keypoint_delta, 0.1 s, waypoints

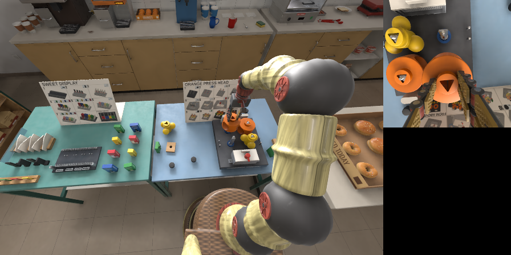R 253 720 529, 0 100 0, -100 0 -1, 41. Base. Camera 929, 0 85 53, 100 0 0

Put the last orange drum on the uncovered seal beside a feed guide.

R500526500490500501508500501 B500501500
